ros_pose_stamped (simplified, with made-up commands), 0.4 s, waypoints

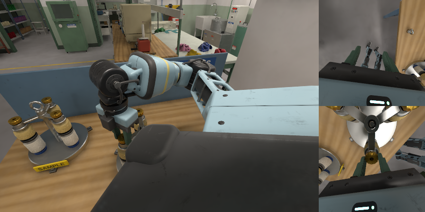R 351 -300 220, 0 1 -100, -99 12 0, 34. L 398 253 316, 0 1 -100, 31 -95 -1, 64. Base. Head -66 38. Camera 124 -79 577, 32 -72 -61, -91 -41 0
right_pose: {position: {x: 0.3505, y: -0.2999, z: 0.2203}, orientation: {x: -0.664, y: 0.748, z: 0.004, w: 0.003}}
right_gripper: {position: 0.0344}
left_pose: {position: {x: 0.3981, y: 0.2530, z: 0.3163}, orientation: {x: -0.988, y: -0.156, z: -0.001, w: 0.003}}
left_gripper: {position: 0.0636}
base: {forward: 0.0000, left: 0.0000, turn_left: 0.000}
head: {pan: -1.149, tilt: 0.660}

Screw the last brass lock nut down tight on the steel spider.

right_pose: {position: {x: 0.3510, y: -0.3008, z: 0.2203}, orientation: {x: -0.682, y: 0.731, z: 0.002, w: 0.002}}
right_gripper: {position: 0.0463}
left_pose: {position: {x: 0.3975, y: 0.2526, z: 0.3164}, orientation: {x: -0.988, y: -0.156, z: -0.001, w: 0.003}}
base: {forward: -0.0001, left: 0.0000, turn_left: 0.000}
